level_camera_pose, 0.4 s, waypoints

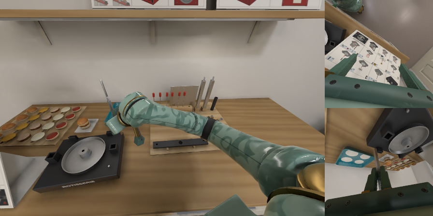R -183 327 304, -57 70 42, -59 0 -81, 10. L -707 184 51, 0 100 0, -92 -1 -39, 110. Base. Head -23 39. Camera 1429, 0 63 78, 100 0 0
R454582326443570542441500419010 L323546263500600500408499461110 B500500500 E500500

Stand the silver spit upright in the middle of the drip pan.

R417590313433570525465500406000
